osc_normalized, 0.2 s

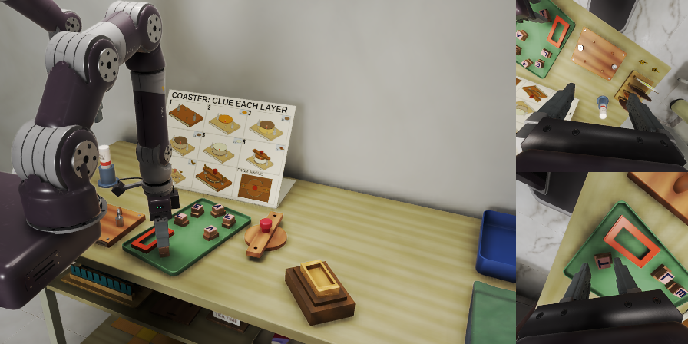R 347 -192 57, 0 0 -100, 83 55 0, 43. L 443 74 298, 0 0 -100, -20 98 0, 94. Base. Camera -508 -716 715, 85 28 -44, 32 -95 1

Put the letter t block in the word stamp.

[0.010, 0.009, -0.059, 0.000, 0.000, 0.000, 0.08, 0.000, 0.000, 0.000, 0.000, 0.000, 0.000, -1.00, 0.000, 0.000, 0.000]
